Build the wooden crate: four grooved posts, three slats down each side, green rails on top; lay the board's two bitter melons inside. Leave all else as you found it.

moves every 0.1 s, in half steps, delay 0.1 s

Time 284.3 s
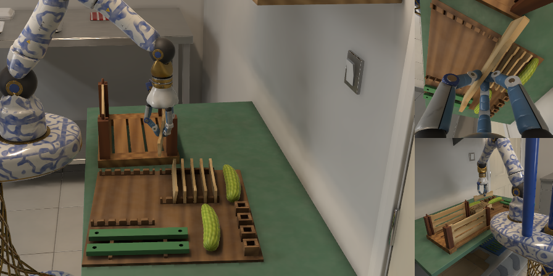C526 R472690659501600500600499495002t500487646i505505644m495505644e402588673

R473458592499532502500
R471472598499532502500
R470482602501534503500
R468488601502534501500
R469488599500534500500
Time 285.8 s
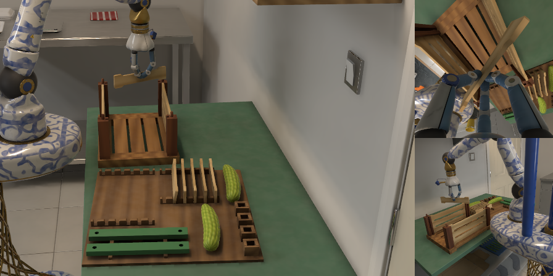C526 R448677740500600499553499415002t500487646i505505644m495505644e388586695

R469490597502534501500
R470490593502532501500
R473490590501530498500
R478496577501526498500
R479506565502524501500
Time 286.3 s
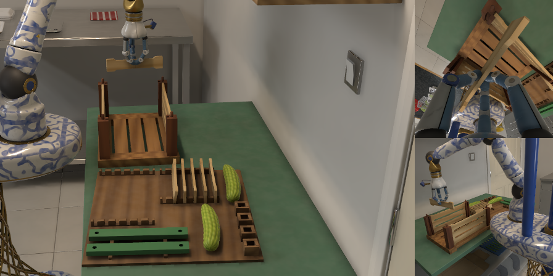C526 R441675764500600499527499404002t500487646i505505644m495505644e388591707

R483524553502520501500
R487538542500514500500
R492544525501508498500
R497538510503504499500
R500522500
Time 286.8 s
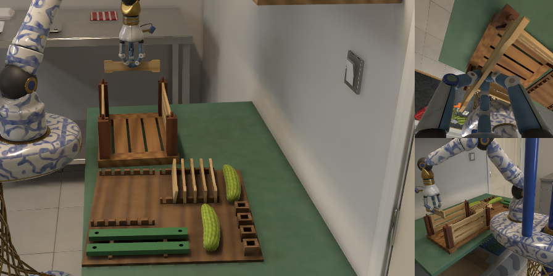C526 R438684774500600499516499401002t500487646i505505644m495505644e390596714

hold
R500500500
hold
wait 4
R500510500503500499500
R499520502507498498500
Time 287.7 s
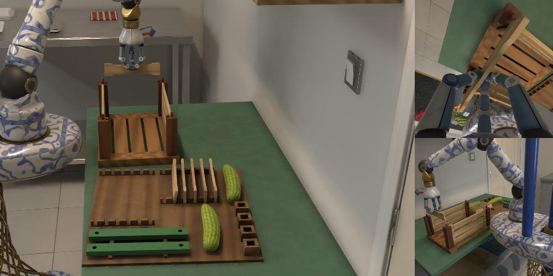C526 R438685774500600500516500401002t500487646i505505644m495505644e390596714

R499526502
R500524500
R500520500
R500516500
R500512500
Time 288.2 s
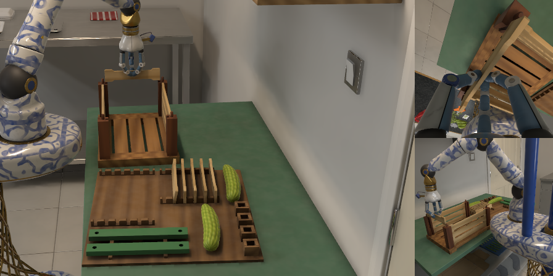C526 R438691774501600503517503401002t500487646i505505644m495505644e390596715

R500512500
R500516500
R500518500
R500512500
hold
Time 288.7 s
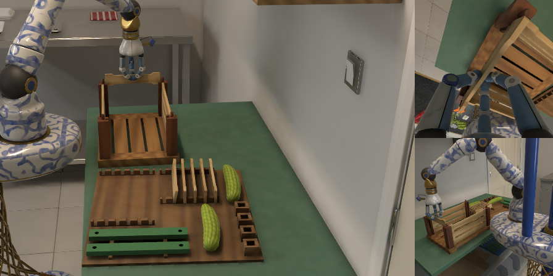C526 R438695774501600503517503401002t500487646i505505644m495505644e391597716

hold
hold
R500516500
R500536500
R500554500
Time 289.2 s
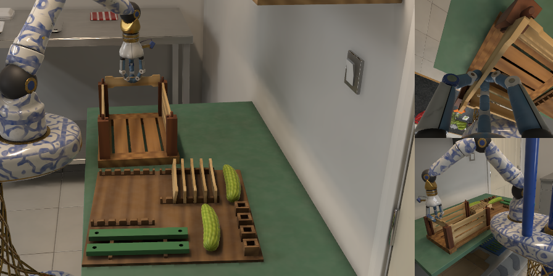C526 R438698774501600503517503401002t500487646i505505644m495505644e391598717

R500564500
R500570500
R500570500
R500566500
R498558499
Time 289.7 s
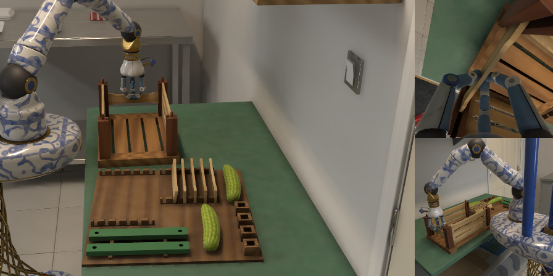C526 R438717774501600503517503401002t500487646i505505644m495505644e396606724

R500544500
R501530498i478485481
R501520498
R500514500
R500508500
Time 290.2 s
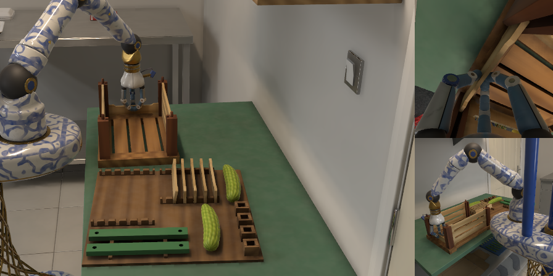C526 R438726774501600503517503401002t500487646i505506644m495505644e398610726

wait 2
Rt500512494i488492492m512492492
Rt500500501i499500500m501500500
Rt500499500i501500500m499500500
Rt500499500i501501500m499501500
Rt500499499i501500499m499501499
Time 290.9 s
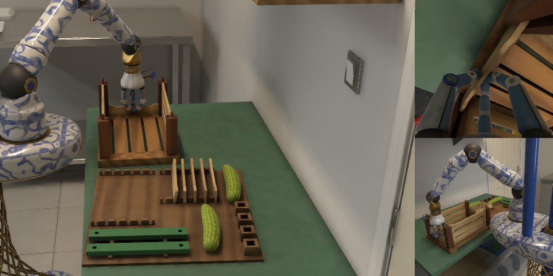C526 R438726774501600503517503401007t500485647i507507645m493507645e398610727

Rt500498499i502501499m498501499
Rt500494500i508503501m493503501
Rt500493500i510503502m492503502
Rt500496500m492502502
hold
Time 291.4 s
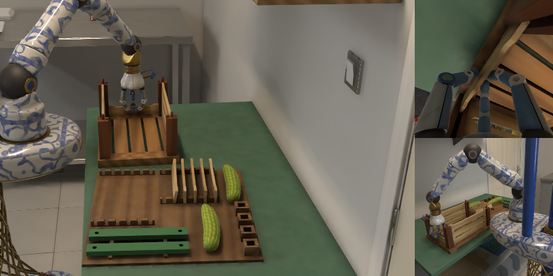C526 R438726774501600503517503401021t500479646i514510646m486510645e398610727

R500488500t500501500m497501501
R500468500
R501444498
R502426492500498500500i501500500
R507420479500494500500
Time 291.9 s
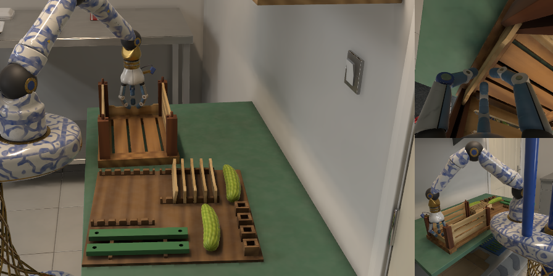C526 R438717774501600503517503401025t500479646i517510646m483511646e395604722

R514422462500486500500
R522432444497480501500
R527450427497476501500
R531468415498472499500
R534480406498468499500
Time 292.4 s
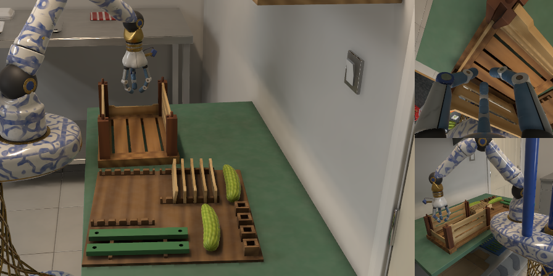C526 R442701762501600503530503405025t500479646i518510646m482511646e394596711

R536486400497466501500
R537486398497464501500
R537486396498464499500
R538486394498464499500
R539486397497464501500
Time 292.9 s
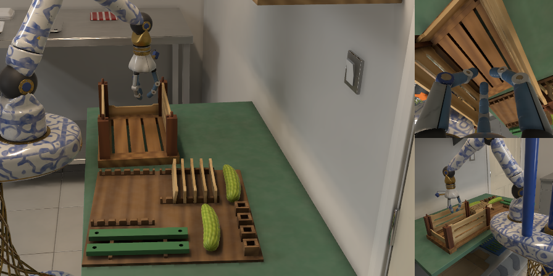C526 R453696733501600503561501421025t500479646i518510646m482511646e395588694

R539486397497464501500
R537486396498466499500
R537486396500466500500
R540486395498464499500
R540486395498464499500
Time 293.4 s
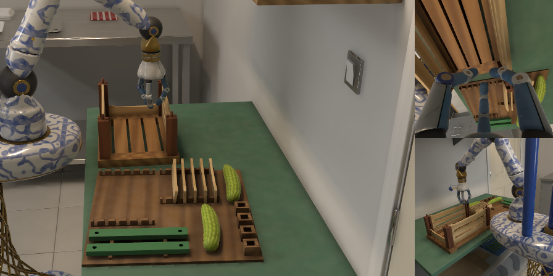C526 R463693705500600502584501445025t500479646i518510646m482511646e397587683

R537486396498464499500
R537486396498464499500
R540488395498464499500
R538492394497464501500
R537504398499464502500
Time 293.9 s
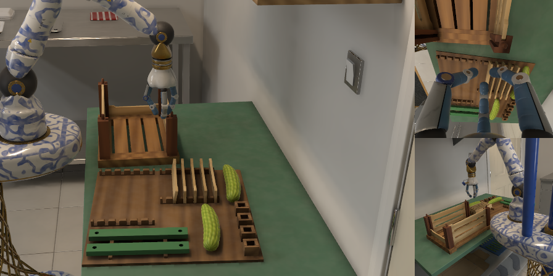C526 R473689676500600501597500476025t500479646i518510646m482511646e403588674

R535520402500466500500
R533544410499468497500m499500500
R528568425498474499500
R519580447498482499500
R512584470499490497500
